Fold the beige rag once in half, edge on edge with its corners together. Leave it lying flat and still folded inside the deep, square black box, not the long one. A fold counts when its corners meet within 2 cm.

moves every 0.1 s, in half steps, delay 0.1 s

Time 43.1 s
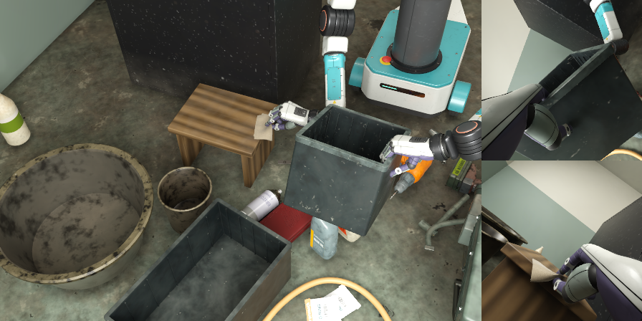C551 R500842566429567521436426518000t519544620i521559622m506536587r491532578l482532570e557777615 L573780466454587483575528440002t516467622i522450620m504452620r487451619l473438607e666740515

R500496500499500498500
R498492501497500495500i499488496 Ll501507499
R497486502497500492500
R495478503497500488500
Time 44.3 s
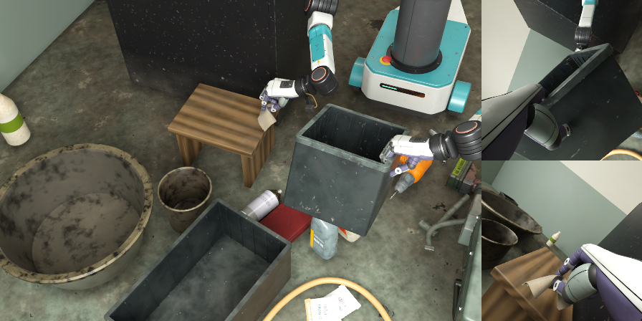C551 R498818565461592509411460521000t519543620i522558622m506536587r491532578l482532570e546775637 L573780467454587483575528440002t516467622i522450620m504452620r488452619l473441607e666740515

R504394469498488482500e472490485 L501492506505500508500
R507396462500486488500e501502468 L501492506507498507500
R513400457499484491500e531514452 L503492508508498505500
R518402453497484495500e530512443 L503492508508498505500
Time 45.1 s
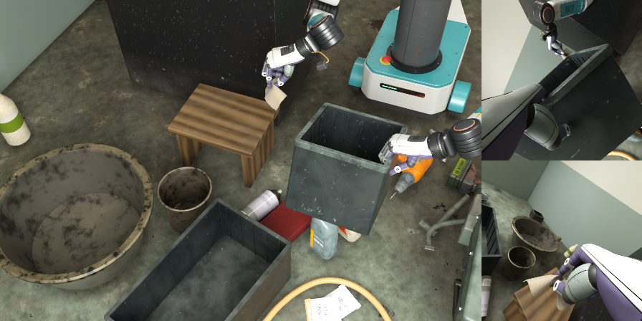C551 R504775546475597497403475498000t519543621i522557622m506536587r491532578l482532570e544774622 L573781469457589485578528444002t516467622i522450620m504452620r488452619l473441607e667740516

R533416439487474494500 L501492509508498505500
R539420438487470494500e488482439 L501492506506498506500
R542426436487468494500e489480441 L501490506506496506500
R545434436489466493500 L503492508508496505500
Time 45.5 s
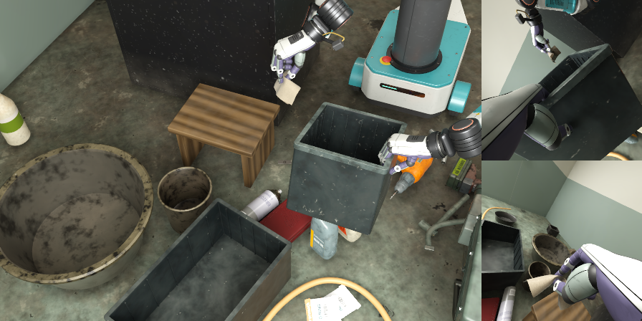C551 R512758532481597484405478480000t519543621i522557622m506536587r491532578l482532570e542771609 L573782470460591487579528446002t516467622i522450620m504452620r488452619l473441607e667740516

R551444438493464493500 L501492509509498506500
R555458442497464492500 L500492507507500507500
R559470447503464493500 L501490506
R560482453508464495500 L502490503504498507500
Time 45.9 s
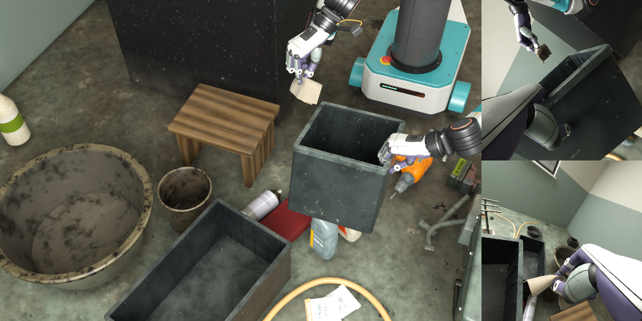C551 R524748518492597477412482456000t519543621i522557622m506536587r491532578l482532570e543767596 L573783471462592489581528448002t516467622i522449620m504452620r488452619l473441607e667740516

R562492456511464495500e503482463
R563502461512466497500e485478472
R562508463515468498500e471472476
R558512468515470498500e466470479
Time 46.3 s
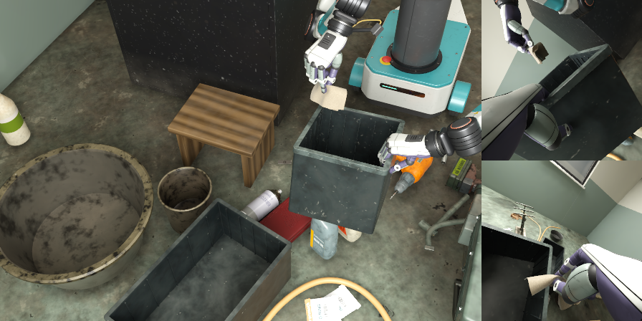C551 R538747508499599485427490433000t519543621i522557622m506536587r491532578l482532570e543763588 L573783471462592489581527449002t516467622i522449620m504452620r488452619l473441607e668740516

R554514473512472497500e466470484
R544514480510478496500e470474486
R535510485508484497500e478480488
R519504493503490498500e487488494
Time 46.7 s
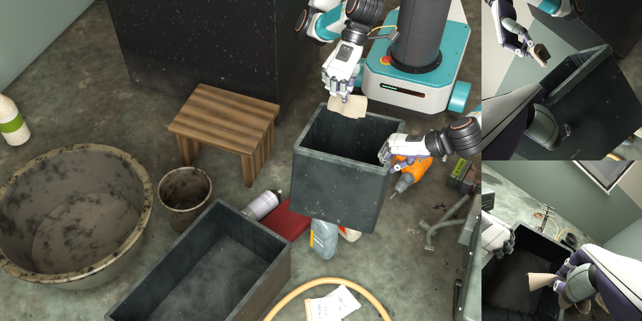C551 R549751503503600495440498420000t519543621i522557622m506536587r491532578l482532570e536756584 L573783471462592489581527449002t516467622i522449620m504452620r488452619l473442607e668740516

R507498500
hold
R501498502
hold
hold
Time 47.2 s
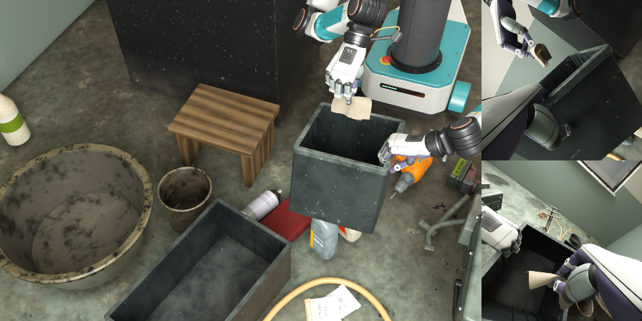C551 R550751502504600496443499418000t519543621i522557622m506536587r491532578l482532570e534755583 L574783471462592489581527449002t516467622i522449620m504452620r488452619l473441607e668740516

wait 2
R499522494504494500500
R496552486511486498500
R494578483514478496500
R493592481516476495500
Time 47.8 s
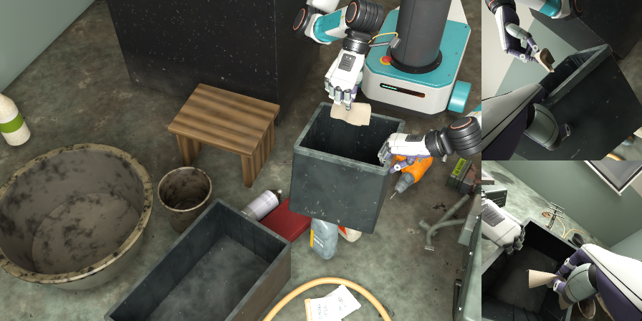C551 R550757501504600500447503415000t519543621i522557622m506536587r491532578l482532570e534756584 L573783471462592489581527449002t516467622i522449620m504452620r488452619l473441607e668740516

R492600479517478494500
R492602479517482494500
R494602483516490492500
R495600484515496493500
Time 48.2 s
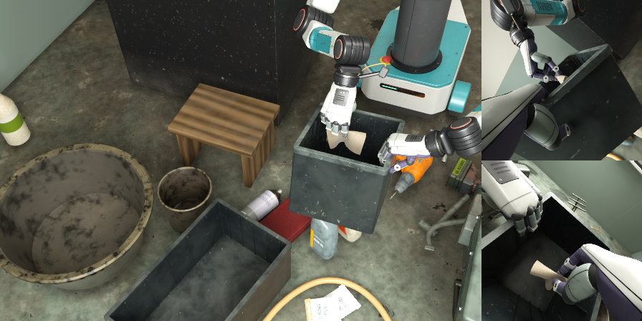C551 R548779497508599515462517409000t519543621i521557622m506536587r491532578l482532570e535758586 L573783471462592489581527449002t516467622i522449620m504452620r488452619l473441607e668740516

R496590486511500495500
R497576488510502496500
R495558489508500497500
R497542488503500498500
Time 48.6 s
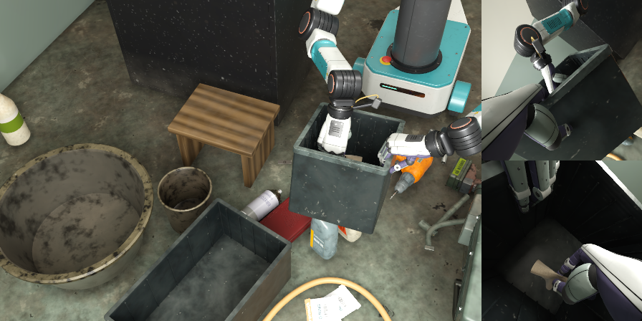C551 R547799494512596525464528411000t519543621i521557622m506536587r491532578l482532570e539759585 L574783471462592489581527449002t516467622i522449620m504452620r488452619l473441607e668740516

R493532485502500499500
R494530483502500499500
R492526476502500499500
R489522474503500501500
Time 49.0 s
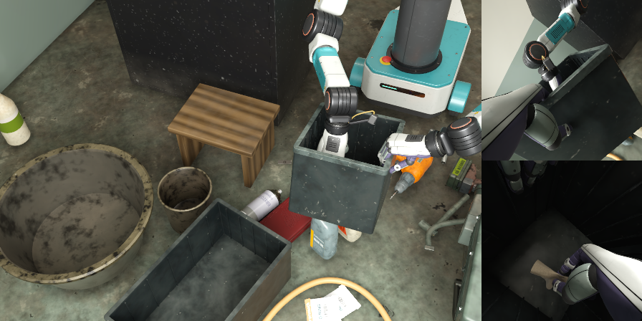C551 R546808491513595529465532412000t519543621i521557622m506536587r491532578l482532570e542757581 L574783471462592489581527449002t516467622i522449620m504452620r488452619l473441607e668740516

R488516470
R486510466500500500500
R485504465
R485498465
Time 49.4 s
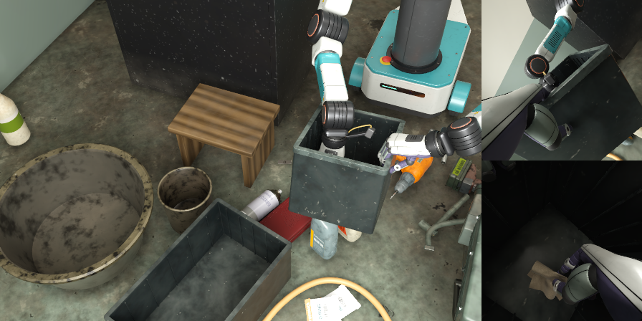C551 R543813484513594531465533412000t519543621i521557622m506536587r491532578l482532570e544752573 L574783471462592489581527449002t516467622i522449620m504452620r488452619l473442607e668740516

R488496470 Lt502455471i498509497l500502500
R491494478
R495496489
Li500510496r501502499l501504499
